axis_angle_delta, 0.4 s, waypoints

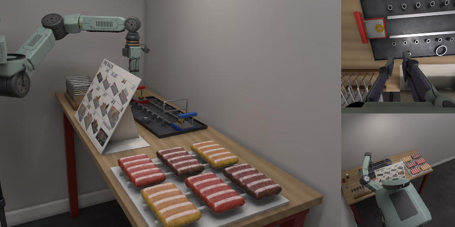R 758 81 162, 0 0 -100, 4 -100 0, 20. Base. Camera 276 -1334 505, 42 84 -34, 90 -43 5

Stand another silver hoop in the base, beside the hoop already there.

position: -13.1 7.6 -1.9; rotation: 0.36 0.12 0.92 0.5
base: 0.0 0.0 0.0
